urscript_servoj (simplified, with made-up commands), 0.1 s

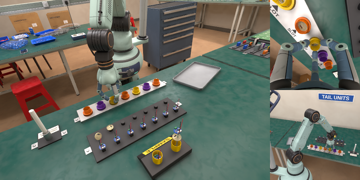R joints 37 26 113 10 33 17, 340 -272 43, 0 -1 -100, 48 -88 1, 34, tips 0 -25 146, 22 12 147, -21 12 147. Torso joints 227. Base. Camera 853 -441 439, -72 40 -57, 54 84 -9
servoj([0.6374, 0.4458, 1.9721, 0.1773, 0.5844, 0.2910])
rq_move(195)
set_thumb([0.000, -0.025, 0.146])
set_index([0.022, 0.012, 0.147])
set_middle([-0.021, 0.012, 0.147])
set_torso([0.227])
set_base([0.000, 0.000, 0.0000])

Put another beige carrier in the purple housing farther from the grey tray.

servoj([0.6392, 0.4282, 1.9719, 0.1733, 0.6016, 0.2942])
rq_move(194)
set_thumb([0.000, -0.024, 0.146])
set_index([0.022, 0.013, 0.147])
set_middle([-0.022, 0.013, 0.147])
